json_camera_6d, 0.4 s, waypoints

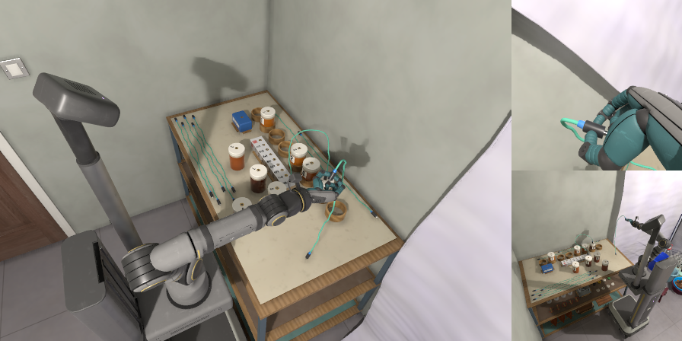R 213 11 887, 41 -70 59, 87 48 -4, 4, tips 16 27 90, 15 48 92, 5 38 52. Base. Camera 1187, 0 -68 -73
{"arm": {"position": [0.213, 0.011, 0.887], "rotation": [0.259, -0.529, -0.808, 0.874, 0.484, -0.036], "gripper": 0.004, "thumb": [0.016, 0.027, 0.090], "index": [0.015, 0.048, 0.092], "middle": [0.005, 0.038, 0.052]}, "base": [0.000, 0.000, 0.000]}

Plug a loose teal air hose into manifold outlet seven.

{"arm": {"position": [0.213, 0.011, 0.887], "rotation": [0.265, -0.531, -0.805, 0.873, 0.487, -0.034], "gripper": 0.000, "thumb": [0.016, 0.035, 0.086], "index": [0.017, 0.040, 0.088], "middle": [0.005, 0.038, 0.053]}, "base": [0.000, 0.000, 0.000]}
